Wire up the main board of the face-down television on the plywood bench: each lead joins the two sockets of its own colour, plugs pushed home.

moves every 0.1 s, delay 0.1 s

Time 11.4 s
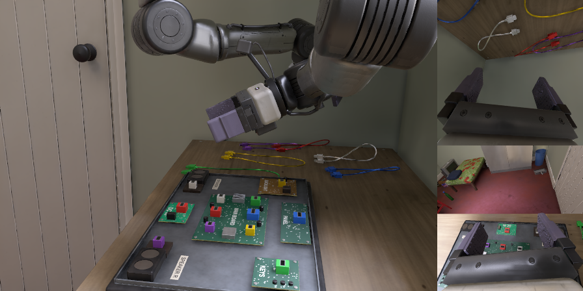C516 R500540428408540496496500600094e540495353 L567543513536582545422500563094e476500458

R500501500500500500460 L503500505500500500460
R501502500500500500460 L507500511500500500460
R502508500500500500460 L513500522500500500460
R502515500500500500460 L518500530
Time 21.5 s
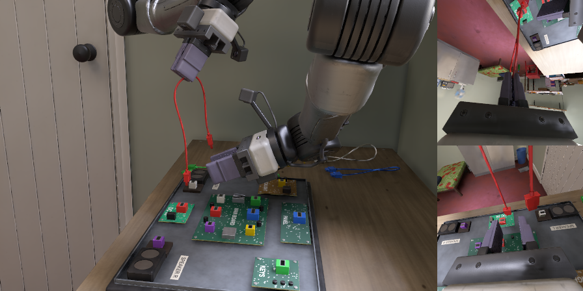C516 R501560425409540515516500599033e537494352 L488519426454582466560500420001e456492503

hold
hold
R497500500
R493500500
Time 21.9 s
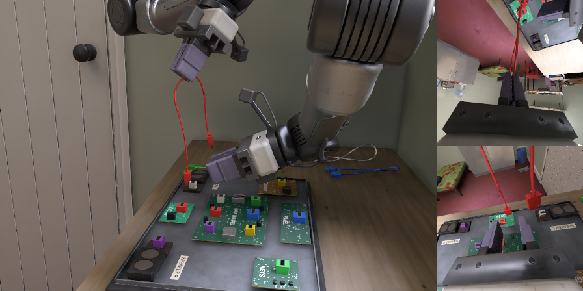C516 R501560425409540515516500599033e537494352 L488519426454582466560500420001e456492503

R487500501
R482500501501501499500
R479500502
R478500502
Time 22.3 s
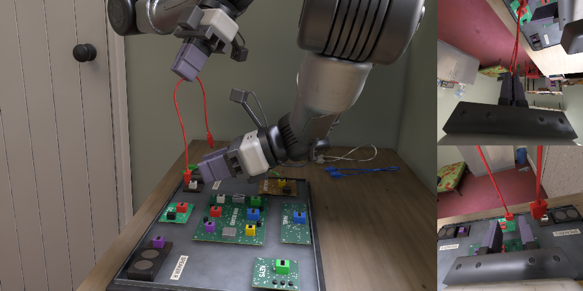C516 R496560426410540515517500599033e534493353 L488519426454582466560500420001e456492503

R482500502
R487500502
R492500501
R496500501
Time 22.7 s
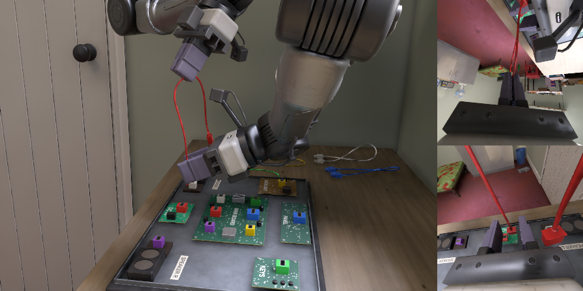C516 R488560426410540516517499599033e530492353 L488519426454582466560500420001e456492503

hold
hold
R500500500500500500467
hold
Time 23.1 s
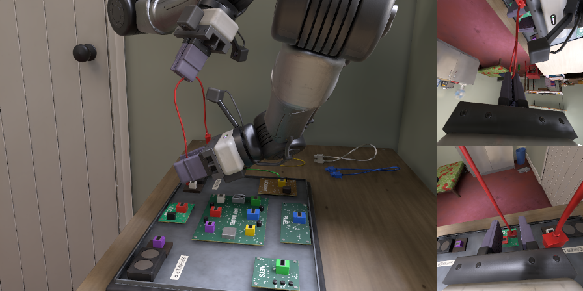C516 R487560426410540516517499599033e529492354 L488519426454582466560500420001e456492503

hold
hold
hold
hold
hold
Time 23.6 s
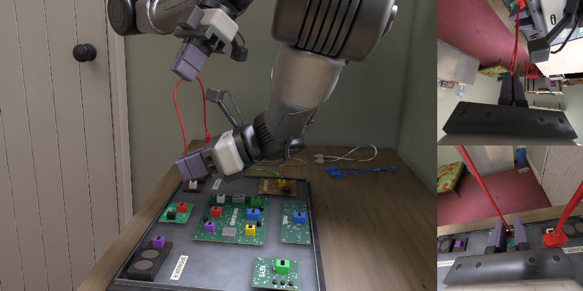C516 R487560426410540516517499599017e529492354 L488519426454582466560500420001e456492503

hold
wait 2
R501502498 L498502500501500499500
R502504495 L497505500502500497500
R502506491 L494511500504501493500
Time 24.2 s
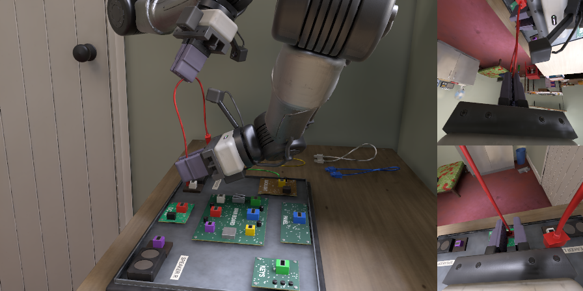C516 R487561426410540516517499599016e530492354 L487520426455583466560500420001e455492503

R502507489500499501500 L492516500507501490500
R500508489 L490520500509500488500
R498508490 L490521500510500487500
R495506493 L489522500510500486500
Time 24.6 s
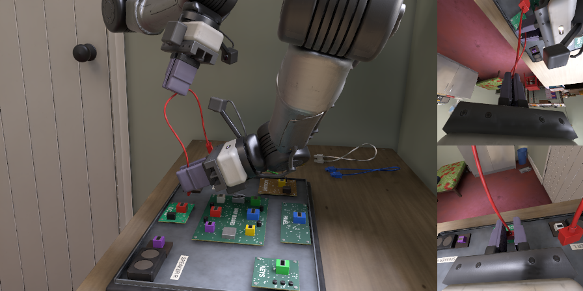C516 R488564422409540515516499599016e531492353 L484527426468592476560500420001e452491503

R494504497 L489522500510500486500
R494502500 L490520500509500487500
R496501501 L492516500508500489500
L494511500506500492500
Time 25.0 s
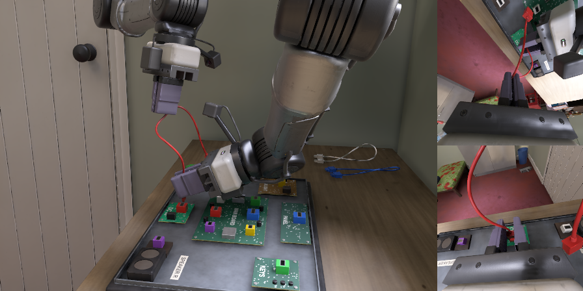C516 R486565420409540515516499599016e530492353 L480536426486599490560500420001e446489502

L496508500504500495500
hold
hold
hold
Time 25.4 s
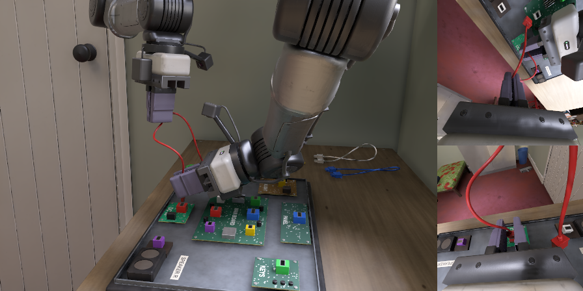C516 R485565420409540515516499599016e530492353 L478538426493600495560500420002e444489501

R500500500499500501500
hold
R500502500
R499503500
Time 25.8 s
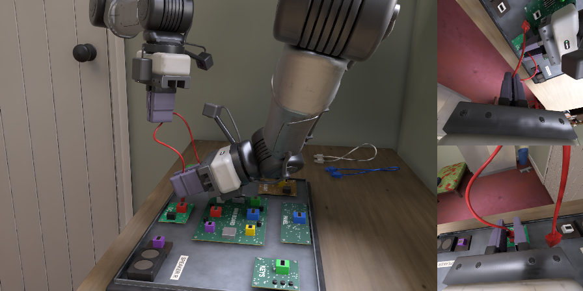C516 R485566420409539515516500599016e530492353 L478538426493600494560500420002e444489501

R499505500
R500506501
R501507500
R501508500
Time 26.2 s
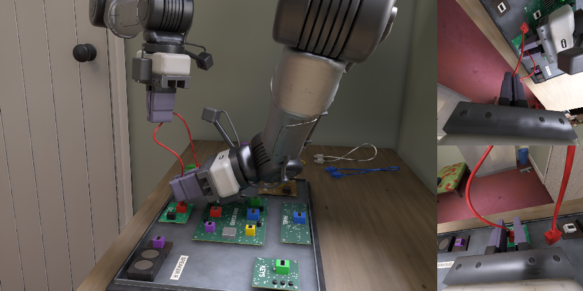C516 R485567421409539515516500599016e530493355 L478538426493600494560500420002e444489501

R501508500
R501508500
hold
hold
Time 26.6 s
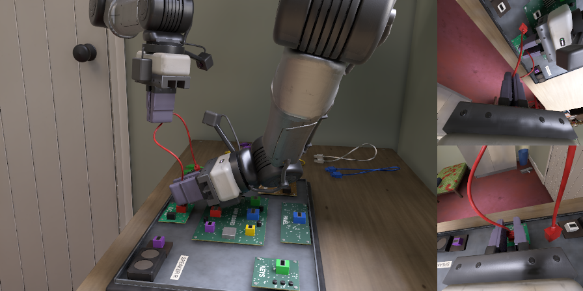C516 R485569420409538515516501599016e530493356 L478538426493600494560500420002e444489501

hold
hold
R500502500500500500500
R500500500500500500510
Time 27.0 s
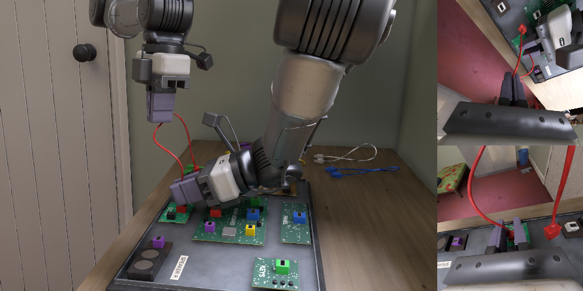C516 R485569420409538515516501599016e530493356 L478538426493600494560500420002e444489501

R500500500500500500508
hold
hold
hold
hold
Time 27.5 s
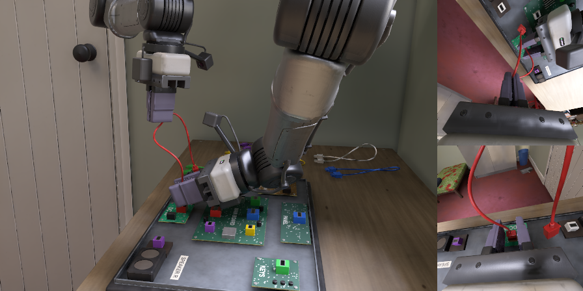C516 R485569420409538515516501599024e530493356 L478538426493600494560500420001e444489501

R500499500
R500497500
R501494499
R502491499
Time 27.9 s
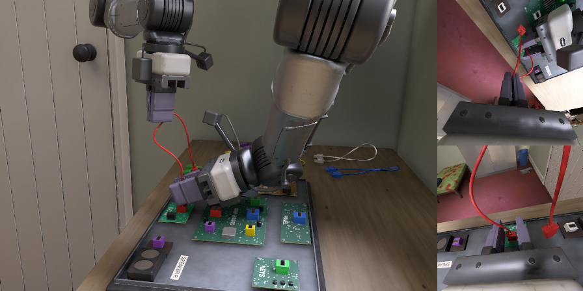C516 R485568421409538515516501599024e530493356 L478538426493600494560500420001e444489501

R503490499
R502491500
R501493500
R500496500
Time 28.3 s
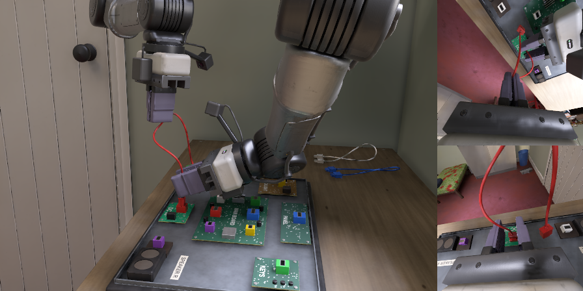C516 R486564420409538515516501599024e530492353 L478538426493600494560500420001e444489501

hold
hold
R500500500500500500485
hold
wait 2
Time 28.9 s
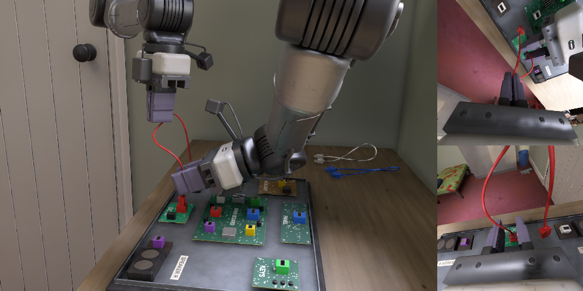C516 R486564420409538515516501599024e530492352 L478538426493600494560500420001e444489501

hold
hold
hold
R500502500
R500504500
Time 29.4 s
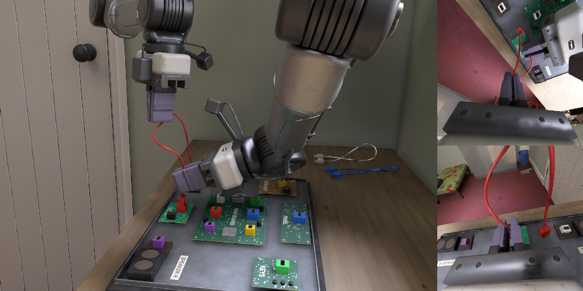C516 R486564420409538515516501599008e530492352 L478538426493600494560500420001e444489501

R500507500
R501508500
R501507500
R501506500
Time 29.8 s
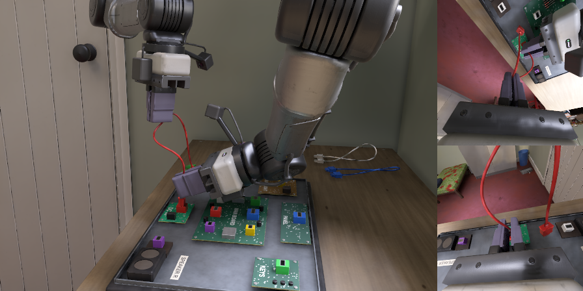C516 R486566420409538515516501599008e530493354 L478538426493600494560500420001e444489501

R501507499
hold
hold
R501503499500500499500
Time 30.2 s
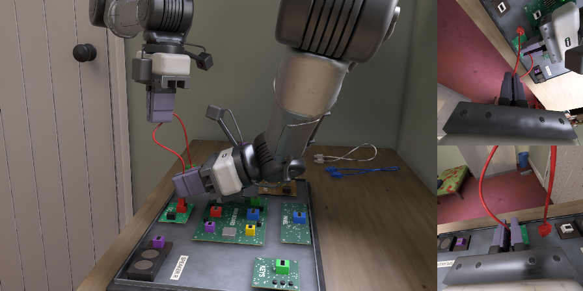C516 R486566421408536515516500599008e530493355 L478538426492600494560500420001e444489501

R500500500500500500525
hold
R499500500
hold
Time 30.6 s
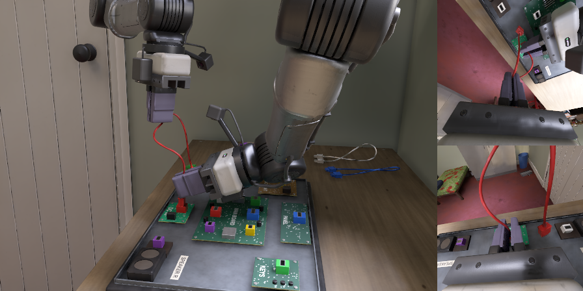C516 R486566421408536515516500599008e530493355 L478538426493600494560500420001e444489501

hold
hold
hold
hold
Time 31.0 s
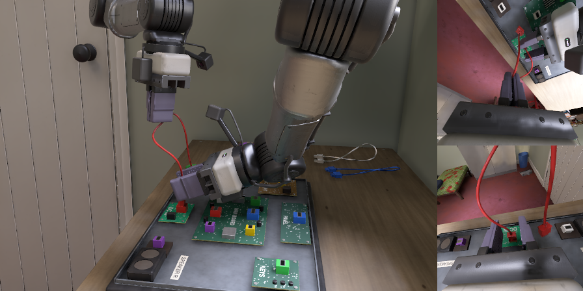C516 R486566421408536515516500599033e530493355 L478538426493600494560500420001e444489501

hold
R503498500
R506496499
R512493499500500499500
R518490502500500498500
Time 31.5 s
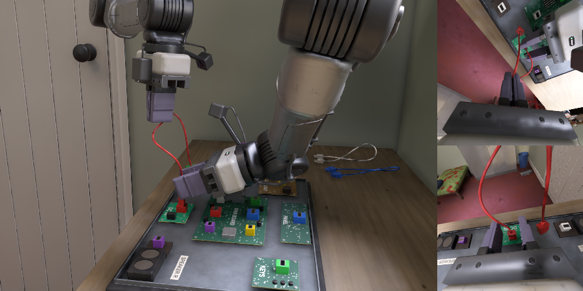C516 R487565420408536515516500599033e531493354 L478538426493600494560500420001e444489501

R524490509500500498500
R526491516500500498500
R523493523
R518496524500500499500
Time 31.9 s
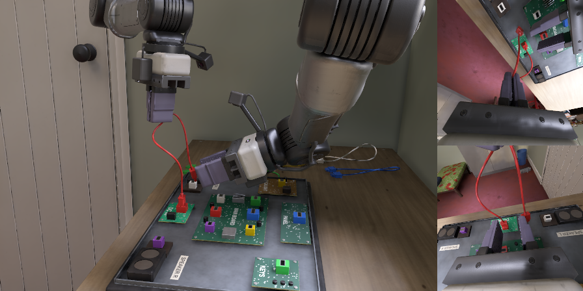C516 R497561425409539515516500599033e535493352 L478538426493600494560500420001e444489501

R512499521
R507500514
R503500506
hold
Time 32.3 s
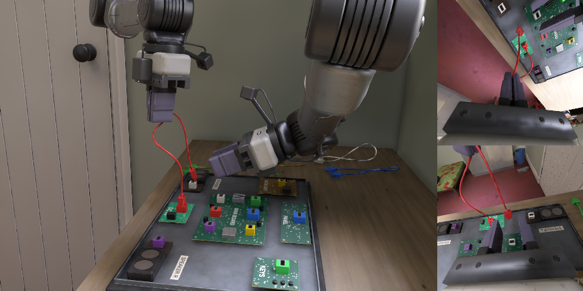C516 R502560433409540515516500599033e538496358 L478538426493600494560500420001e444489501

hold
hold
R499501500500499499500
R497501500500497498500
R495501500500494496500
